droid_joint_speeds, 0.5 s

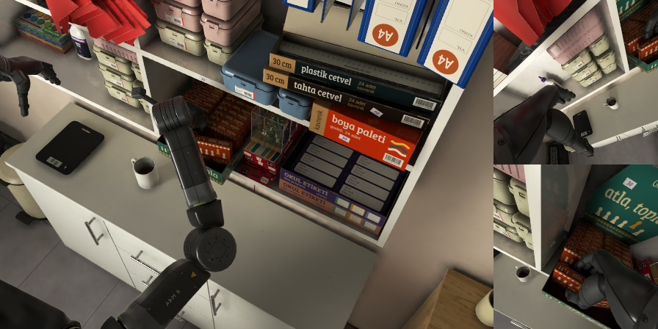R joints 91 19 -51 72 58 -96 51, 597 -86 494, -4 27 -96, 100 -7 -6, 31, tips 16 24 124, 21 70 125, 4 71 125, -13 71 122, -27 73 109. L joints 144 42 -108 88 103 -84 43, 474 224 608, 0 0 -100, -100 0 0, 96, tips 15 12 123, 21 -106 124, 4 -106 125, -13 -107 122, -28 -104 102. Torso joints 382. Camera -74 -583 1470, 54 24 -81, 42 -91 0

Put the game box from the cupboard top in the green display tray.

[0.17, -0.02, -0.03, -0.12, 0.07, -0.05, -0.09, 0.63, 0.000, 0.000, 0.000, 0.000, 0.000, 0.000, 0.000, 0.000, 0.000, 0.000, 0.000, 0.000, 0.000, 0.000, 0.000, 0.01, 0.01, 0.00, 0.01, 0.00, 0.00, 0.01, 0.00, 0.000, 0.000, 0.000, 0.000, 0.000, 0.000, 0.000, 0.000, 0.000, 0.000, 0.000, 0.000, 0.000, 0.000, 0.000, 0.001]
